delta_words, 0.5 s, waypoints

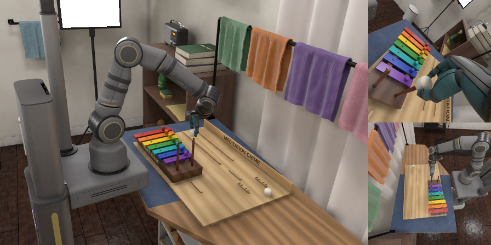R 67 625 1199, 1 100 0, -30 0 95, 15, tips 13 20 104, 13 59 105, 5 37 54. Base. Camera 838, 2 44 90, 100 -4 0

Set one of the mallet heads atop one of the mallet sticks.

R right 1 down 5 tipaway 0 close 15t501505499i501495499m500500502 B500500500
